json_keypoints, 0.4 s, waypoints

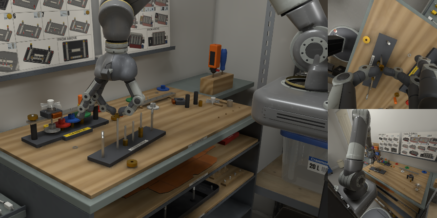R 493 301 1016, 2 -2 -100, 94 35 1, 6, tips 0 -18 158, 30 95 177, 0 12 160, -30 95 176. Base. Camera -183 1071 1375, 53 -79 -32, -82 -57 4
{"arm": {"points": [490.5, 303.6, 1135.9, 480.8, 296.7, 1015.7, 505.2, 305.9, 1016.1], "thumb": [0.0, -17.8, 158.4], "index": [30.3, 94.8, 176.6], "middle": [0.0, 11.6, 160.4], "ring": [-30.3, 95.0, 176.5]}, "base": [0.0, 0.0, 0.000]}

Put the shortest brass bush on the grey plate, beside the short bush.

{"arm": {"points": [490.3, 305.1, 1126.6, 483.3, 297.5, 1006.6, 502.0, 304.5, 1006.7], "thumb": [0.0, -11.3, 154.8], "index": [30.3, 94.6, 176.7], "middle": [0.0, 1.7, 154.3], "ring": [-30.3, 94.9, 176.5]}}
